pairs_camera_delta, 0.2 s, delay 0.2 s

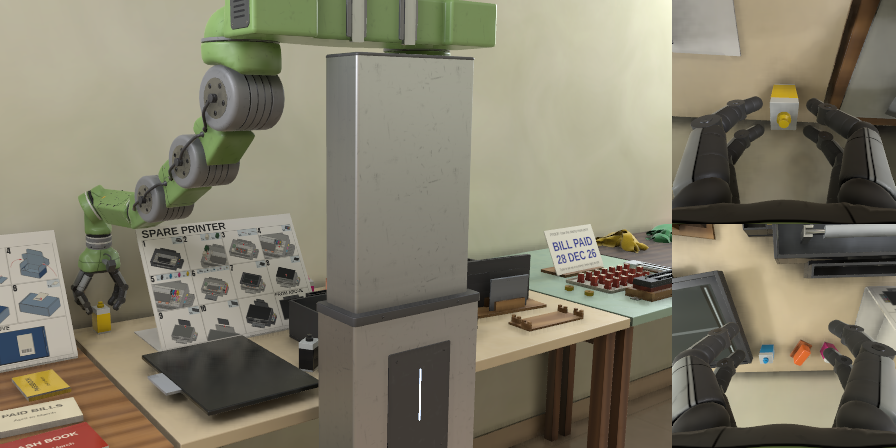R 120 12 1964, 0 98 17, -83 9 -55, 99, tips 19 -58 146, 18 58 146, -18 57 147, -18 -57 146. L -577 198 1769, -6 97 25, -81 10 -58, 48, tips 18 32 146, 18 -32 147, -18 -32 146, -18 32 146. Base. Camera 567, 0 -99 -17

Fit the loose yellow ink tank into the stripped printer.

R: position x=+0 y=+0 z=+0 grip=-1 thumb thumb_x=+0 thumb_y=-1 thumb_z=+0 index index_x=+0 index_y=+0 index_z=+0 middle middle_x=+0 middle_y=+0 middle_z=+0 ring ring_x=+0 ring_y=+0 ring_z=+0 | L: position x=+0 y=+5 z=+1 rotation rx=+0.2 ry=+0.0 rz=+0.2 grip=+1 thumb thumb_x=+0 thumb_y=+0 thumb_z=+0 index index_x=+0 index_y=+0 index_z=+0 middle middle_x=+0 middle_y=+0 middle_z=+0 ring ring_x=+0 ring_y=+0 ring_z=+0
